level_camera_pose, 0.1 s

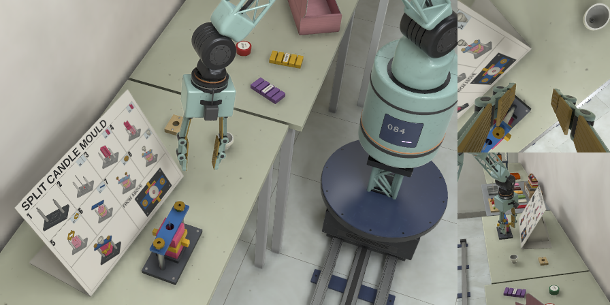R -75 1268 1064, -12 97 -19, 97 16 18, 71. Base. Camera 1419, 0 76 65, 100 0 0
R481817516488597481597516518071 B500500500

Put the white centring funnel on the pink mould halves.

R485820526486596476599515503071
